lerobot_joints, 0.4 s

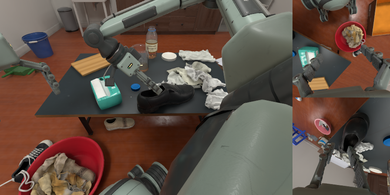R joints 113 54 -121 119 104 -114 -14, 359 -338 119, -42 -50 -76, 90 -34 -28, 44. L joints 104 21 -89 100 104 -94 80, 481 -11 187, 0 0 -100, 0 100 0, 116. Torso joints 13. Camera 125 -58 426, 49 -51 -71, -72 -70 0
{"right_j1.pos": 113.4, "right_j2.pos": 54.2, "right_j3.pos": -120.9, "right_j4.pos": 119.0, "right_j5.pos": 103.8, "right_j6.pos": -113.6, "right_j7.pos": -14.3, "right_grip.pos": 38, "left_j1.pos": 104.3, "left_j2.pos": 20.6, "left_j3.pos": -88.8, "left_j4.pos": 99.8, "left_j5.pos": 104.3, "left_j6.pos": -93.8, "left_j7.pos": 79.9, "left_grip.pos": 100, "t1.pos": 12.9}

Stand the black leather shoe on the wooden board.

{"right_j1.pos": 112.4, "right_j2.pos": 55.2, "right_j3.pos": -121.5, "right_j4.pos": 119.7, "right_j5.pos": 102.4, "right_j6.pos": -112.9, "right_j7.pos": -14.3, "right_grip.pos": 32, "left_j1.pos": 104.3, "left_j2.pos": 20.6, "left_j3.pos": -88.8, "left_j4.pos": 99.8, "left_j5.pos": 104.2, "left_j6.pos": -93.8, "left_j7.pos": 79.9, "left_grip.pos": 100, "t1.pos": 12.9}
